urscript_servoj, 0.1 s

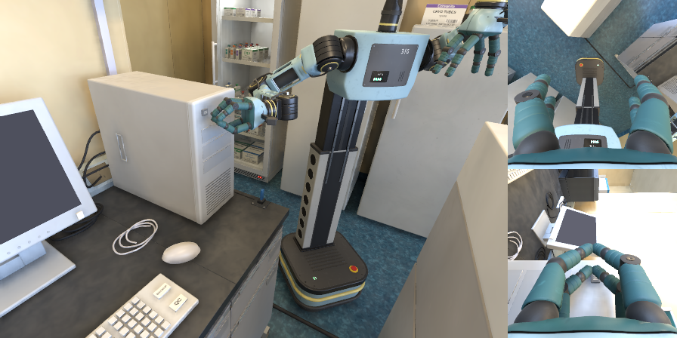R joints -49 35 42 134 -35 -75 81, 284 -647 373, 26 -97 -1, 0 -1 100, 0, tips 19 -5 132, 19 7 132, -19 6 131, -19 -7 131. L joints 130 6 -98 75 -51 97 -20, 410 -39 513, 0 0 -100, 0 -100 0, 112, tips 19 66 131, 19 -66 131, -19 -66 131, -19 66 131. Torso joints 866. Camera 949 -759 612, -82 27 -50, 28 96 5
servoj([-0.8585, 0.6093, 0.7370, 2.3331, -0.6022, -1.3101, 1.4160]) # right
rq_move(255) # right
set_thumb([0.019, -0.005, 0.132]) # right
set_index([0.019, 0.007, 0.132]) # right
set_middle([-0.019, 0.006, 0.131]) # right
set_ring([-0.019, -0.007, 0.131]) # right
servoj([2.2692, 0.1000, -1.7037, 1.3174, -0.8836, 1.6950, -0.3571]) # left
rq_move(0) # left
set_thumb([0.019, 0.066, 0.131]) # left
set_index([0.019, -0.066, 0.131]) # left
set_middle([-0.019, -0.066, 0.131]) # left
set_ring([-0.019, 0.066, 0.131]) # left
set_torso([0.866])

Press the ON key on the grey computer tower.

servoj([-0.8554, 0.5473, 0.7910, 2.3290, -0.5944, -1.2315, 1.3823]) # right
set_thumb([0.019, -0.002, 0.130]) # right
set_index([0.019, -0.001, 0.129]) # right
set_middle([-0.019, 0.003, 0.129]) # right
set_ring([-0.019, -0.003, 0.129]) # right
servoj([2.2682, 0.0986, -1.7046, 1.3166, -0.8846, 1.6939, -0.3574]) # left
